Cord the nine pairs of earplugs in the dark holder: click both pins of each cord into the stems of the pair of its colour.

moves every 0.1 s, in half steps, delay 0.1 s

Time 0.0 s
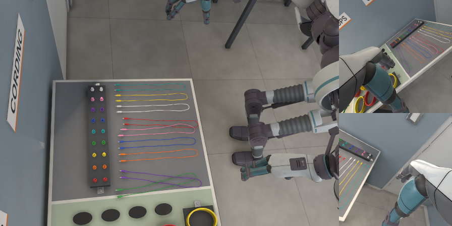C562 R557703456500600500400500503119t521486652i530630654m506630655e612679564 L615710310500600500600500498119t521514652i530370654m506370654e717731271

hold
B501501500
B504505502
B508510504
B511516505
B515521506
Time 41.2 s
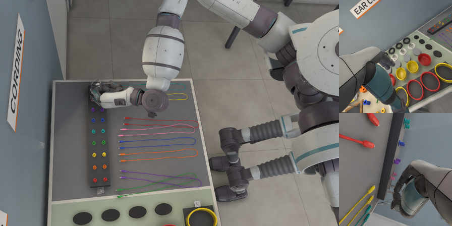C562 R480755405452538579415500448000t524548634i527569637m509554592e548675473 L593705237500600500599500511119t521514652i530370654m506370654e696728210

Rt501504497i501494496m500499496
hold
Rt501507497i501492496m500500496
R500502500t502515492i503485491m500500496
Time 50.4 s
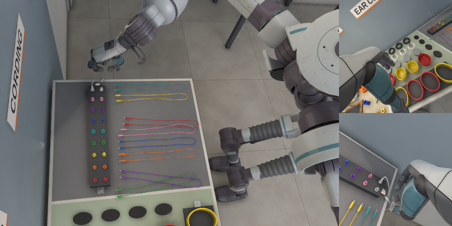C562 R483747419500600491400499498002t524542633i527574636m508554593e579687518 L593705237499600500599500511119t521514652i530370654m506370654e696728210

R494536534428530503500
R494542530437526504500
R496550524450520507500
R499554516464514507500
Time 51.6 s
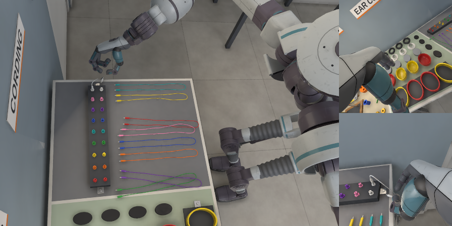C562 R481762424488581442402500520002t524542633i527574636m508554593e595702530 L593705237500600500599500511119t521514652i530370654m506370654e696728210

R493510478
R493514478
R496518485
R499520494
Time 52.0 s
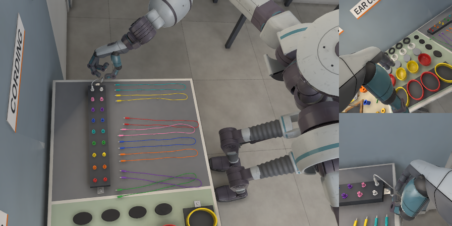C562 R480765419488581442402500520002t524542633i527574636m508554593e592703528 L592705237500600500599500511119t521514652i530370654m506370654e696728210

R500518500
R500514500t500502500i500498500
R500508500t500505500i500495500
R500506500
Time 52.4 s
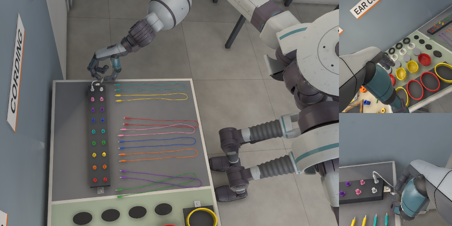C562 R480768419488581442402500520000t524543633i527573636m508554593e591704528 L592705237500600500599500511119t521514652i530370654m506370654e696728210

Rt500504500i501495500
Rt500503500i501495500
Rt500503500i501495499
Rt500499500i500499499
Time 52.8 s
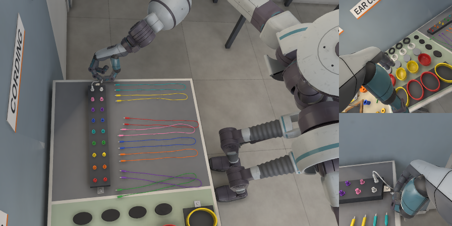C562 R480768419488581442402500520000t524547633i528568636m508554593e592704528 L593705237500600500599500511119t521514652i530370654m506370654e696728210

Rt500502499i500496498m500500499
Rt500504498i501494497m500500496
Rt500506498i501493497
Rm500500496
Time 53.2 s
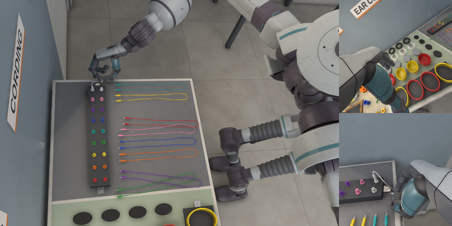C562 R480768419488581442402500520000t524547633i527567636m508554590e591704528 L593705237500600500599500511119t521514652i530370654m506370654e696728210

Rm500500496
Rt501506497m500500496
Rm500500496
hold
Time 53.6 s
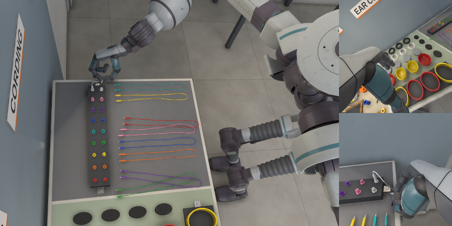C562 R480768419488581442402500520000t524547633i527567636m508555585e591704528 L593705237500600500599500511119t521514652i530370654m506370654e696728210

Rm500500496
hold
Rm500500496
hold
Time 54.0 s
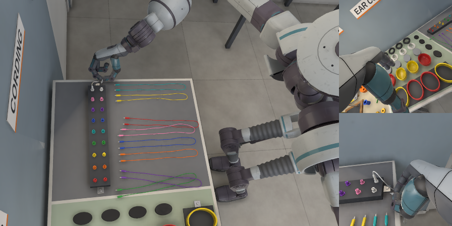C562 R480768419488581442402500520000t524547633i527567636m509555581e591704528 L593705237500600500599500511119t521514652i530370654m506370654e696728210

Rm500501498
hold
hold
hold
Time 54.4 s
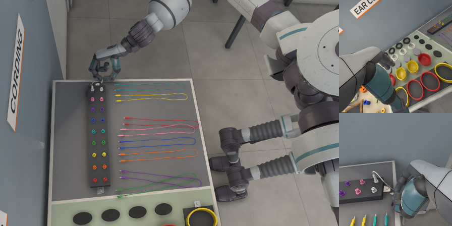C562 R480768419488581442402500520000t524547633i527568636m509555579e591704528 L593705237500600500599500511119t521514652i530370654m506370654e696728210

hold
R500492500t501508496i502492495
R500480500i502491495
R499462497506498499500t501507497i502492496
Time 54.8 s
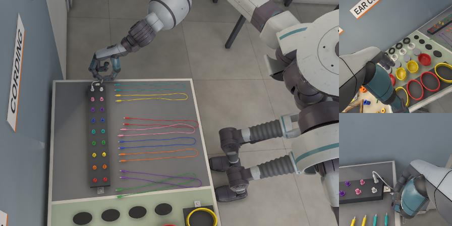C562 R480766419488581442402500520000t524547633i528567636m509555579e592704528 L592705237500600500599500511119t521514652i530370654m506370654e696728210

R499448494514494497500t501505498i501495497m500500499
R497434486528486497500t500504498m501500500e472452484
R496432481542480495500i500495497m500500501
R498438474557474495500
